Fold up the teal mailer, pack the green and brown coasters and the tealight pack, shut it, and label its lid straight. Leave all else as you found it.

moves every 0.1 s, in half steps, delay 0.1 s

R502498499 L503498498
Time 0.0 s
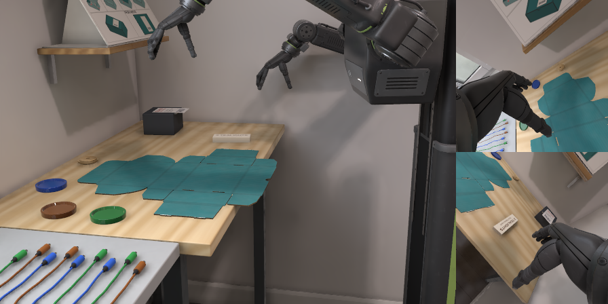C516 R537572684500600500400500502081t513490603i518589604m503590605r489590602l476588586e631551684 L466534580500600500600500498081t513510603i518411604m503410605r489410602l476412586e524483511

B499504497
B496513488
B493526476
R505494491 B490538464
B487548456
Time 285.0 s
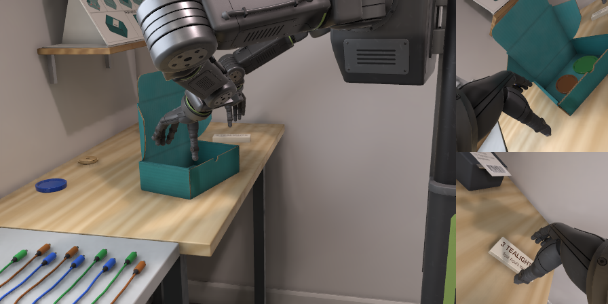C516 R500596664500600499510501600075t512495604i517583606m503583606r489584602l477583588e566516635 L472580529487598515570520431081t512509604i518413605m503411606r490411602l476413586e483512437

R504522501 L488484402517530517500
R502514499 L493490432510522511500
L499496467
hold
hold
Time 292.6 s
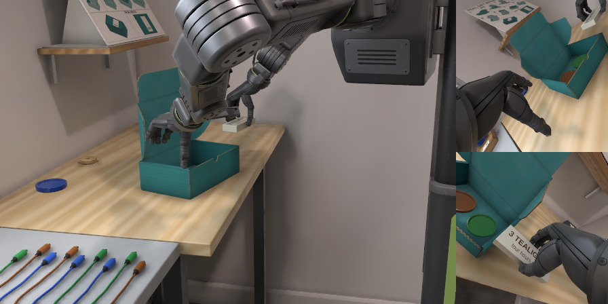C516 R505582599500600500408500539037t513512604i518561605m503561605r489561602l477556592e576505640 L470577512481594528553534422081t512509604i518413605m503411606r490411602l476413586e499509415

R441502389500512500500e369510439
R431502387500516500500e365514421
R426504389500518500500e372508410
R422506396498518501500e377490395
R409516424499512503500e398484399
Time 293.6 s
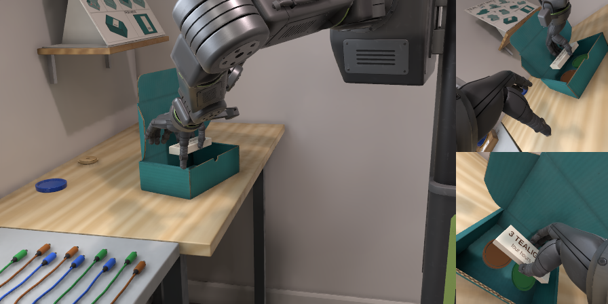C516 R475587566501600499414501551037t513512604i518561605m503561605r489561602l477556592e534507610 L469577512481594528553534422081t512509604i518413605m503411606r490411602l476413586e499509415

hold
R500538500
R497574499
R497584499
R500566500e507566489
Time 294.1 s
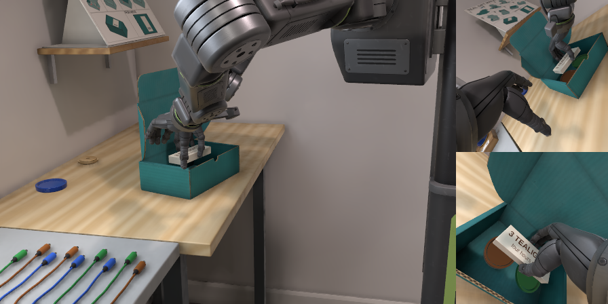C516 R474595566501600500414501551037t513512604i518561605m503561605r489561602l477556592e533511608 L469577512481594528553534422081t512509604i518413605m503411606r490411602l476413586e499509415

R503546501e509550495
R505534502
R503520501t499517497i499491498
R503510501
hold
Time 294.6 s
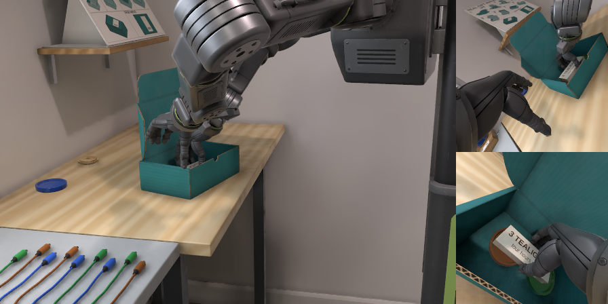C516 R474604566500600500414500551037t513512604i518561605m503561605r489561602l477556592e534521606 L470577512481594528553534422081t512509604i518413605m503411606r490411602l476413586e499509415

hold
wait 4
R503498503
hold
hold
hold
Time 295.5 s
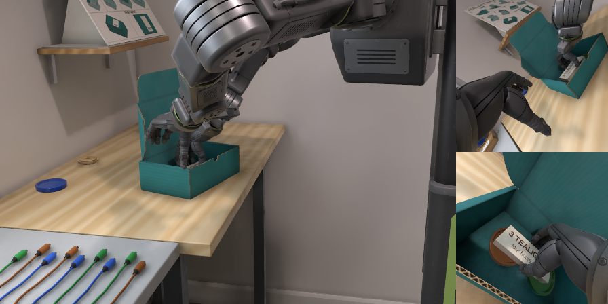C516 R474605567500600500414500551037t512512604i517561605m503561605r489561602l477556592e535521607 L469577512481594528553534422081t512509604i518413605m503411606r490411602l476413586e499509415

Rt500513498i500493499m500495499r500499500
Rt500504500i500498500m500498500
Rt500499500i500501500m500501500r500501500l500501500
Rt500499500i500501500m500501500r500501500l500502500
Rt500499500i500502500m500502500r500502500l500503500
Rt500498500i500502500m500503500r500503500l500503500
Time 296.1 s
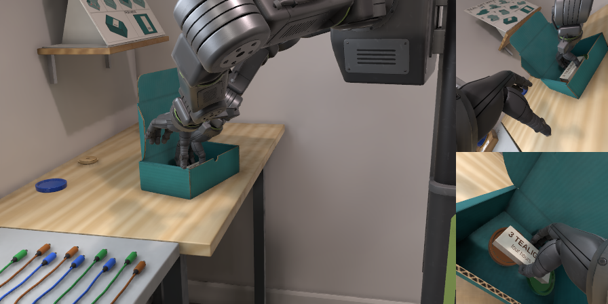C516 R474605567500600500414500551040t512510604i517563605m503562605r489562602l477557592e535521607 L469577512481594528553534422081t512509604i518413605m503411606r490411602l476413586e499509415

Rt500495500i500507500m500507500r500508500l500507500
Rt500491500i500511500m500512500r500512500l500517500
Rt500495500i500510500
Rr500506500
Rl500504499
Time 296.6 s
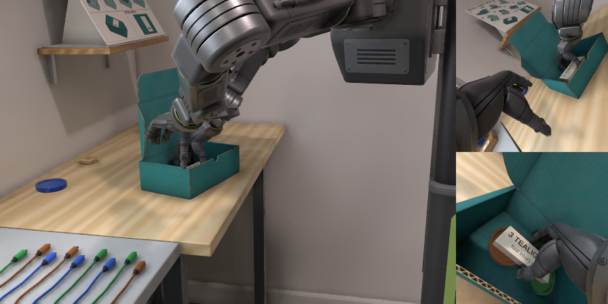C516 R474604567500600500414500551058t512503605i518573605m503574606r489574602l477574592e535521607 L469577512481594528553534422081t512509604i518413605m503411606r490411602l476413586e499509415

hold
hold
R505458502
R511418502e506448528
R534398500e512434538
R561408497501498502500e513426536
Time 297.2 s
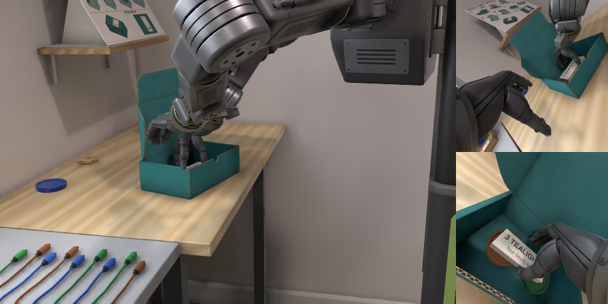C516 R474598567500600500414500551060t512503604i518575605m503576605r489576602l477578591e535518609 L469577512481594528553534422081t512509604i518413605m503411606r490411602l476413586e499509415

R577432508502494506500e520430537
R580452527504486511500e537444550
R574472546506480517500e554468561
R569484560508474523500e575492573
R565490568509472526500
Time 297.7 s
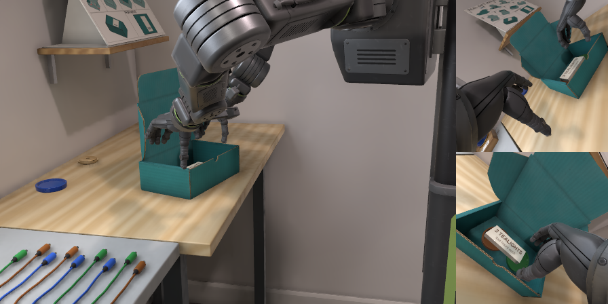C516 R489584570493600502411493544060t512503604i518575605m503576605r489576602l477578591e542505619 L469577512481594528553534422081t512509604i518413605m503411606r490411602l476413586e499509415

R564492571508472527500e609514580
R564492571508472527500e632530578
R564494571508472527500e654538572
R564494572510470528500e670540558
R561494569509472526500e670532541
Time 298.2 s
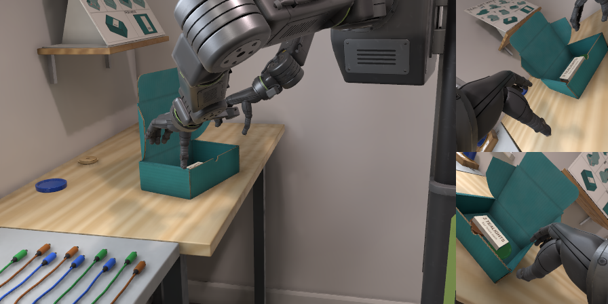C516 R501582586472596504407472523060t512503604i518575605m503576605r489576602l477578591e567509637 L469577512481594528553534422081t512509604i518413605m503411606r490411602l476413586e499509415

R545496548507480519500e623520522
hold
hold
hold
R502500499
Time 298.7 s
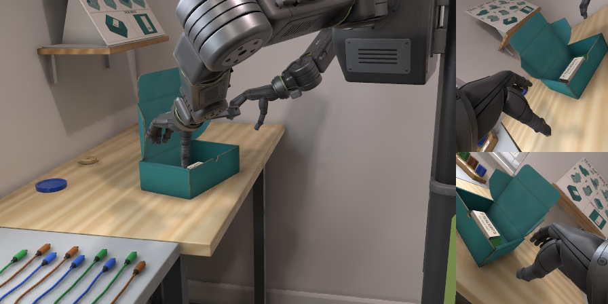C516 R509580595459591504409459509060t512503604i517575605m503576605r489576602l477578591e590513642 L470577512481594528553534422081t512509604i518413605m503411606r490411602l476413586e499509415

hold
hold
hold
R504500499
hold
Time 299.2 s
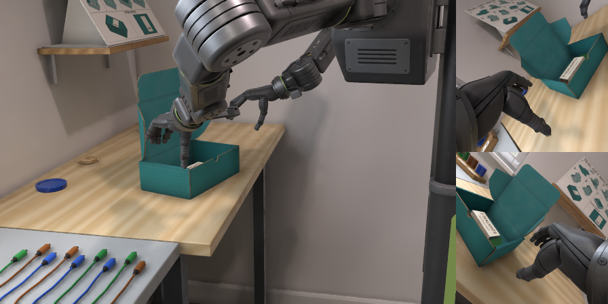C516 R509581595459591504409459510060t512503604i517575605m503576605r489576602l477578591e590513642 L470577512481594528553534422081t512509604i518413605m503411606r490411602l476413586e499509415

hold
hold
B500497502
B500487507
B501474514
B502461521
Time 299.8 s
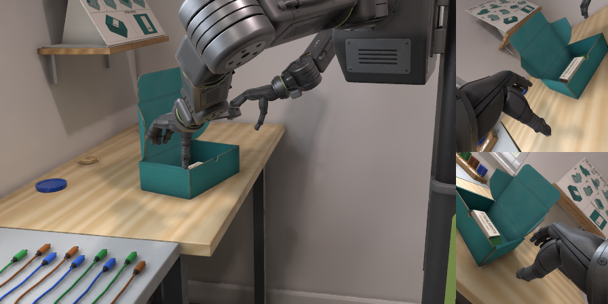C516 R509581596460591504409459508060t512503604i517575605m503576605r489576602l477578591e590513644 L471577513481594528554534423081t512509604i518413605m503411606r490411602l476413586e500509417

B502450527
B502443531
B503440533
B503441533
B503445531
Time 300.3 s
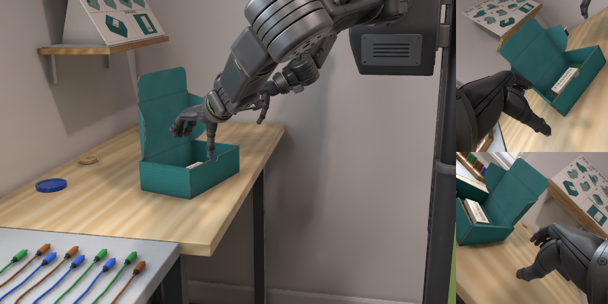C516 R512581615459591499409459498060t512503604i517575605m503576605r489576602l477578591e587513668 L482577528478594525562534429081t512509604i518413605m503411606r490411602l476413586e520509433

B502451527
B501461521
B501474514
B501488507
hold
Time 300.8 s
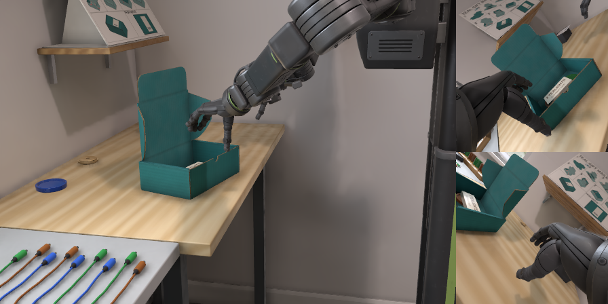C516 R512581628459591495409459491060t512503604i517575605m503576605r489576602l477578591e581513689 L489576539476594523567534434081t512509604i518413605m503411606r490411602l476413586e537509449

hold
hold
hold
hold
hold
